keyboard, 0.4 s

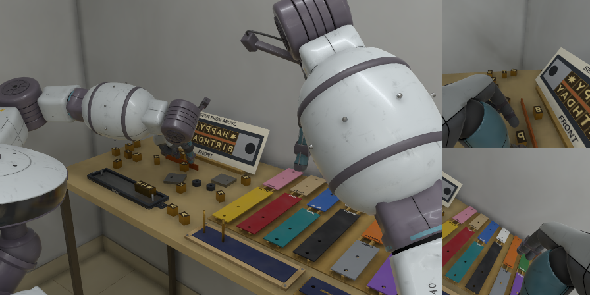R 176 275 670, 0 100 0, 64 0 77, 119, tips 21 -14 152, 30 130 154, 6 130 155. L -110 506 1158, 32 83 45, 82 0 -57, 17, tips 21 -32 153, 23 -84 155, 9 -54 93. Base. Camera 562, 0 38 92, 100 -1 0

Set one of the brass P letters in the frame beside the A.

L> a1 f3 w10 l1
